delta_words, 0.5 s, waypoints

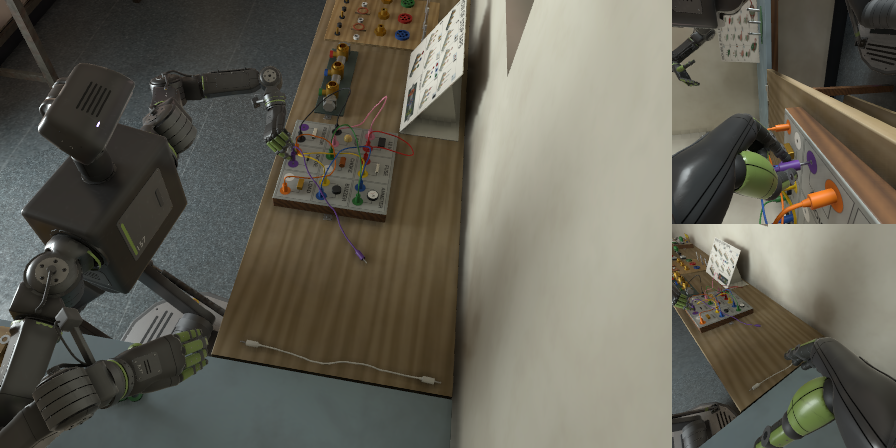R -272 868 364, -17 87 47, 94 -1 35, 96, tips 15 -12 123, 21 106 124, 4 106 125, -13 107 122, -28 104 102. L -104 1168 1099, 63 67 -39, 49 4 87, 0, tips 16 -38 124, 16 -61 126, 7 -45 63, -10 -43 56, -22 -41 51. Base. Camera 1247, 2 81 59, 100 -2 0

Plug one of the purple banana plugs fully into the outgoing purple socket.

R right 0t500500500i500500500 L left 1 down 3 away 1 tipnear 1 tipright 1 close 1t501492498i501507497m500500500r500501501l500500500 B500500500
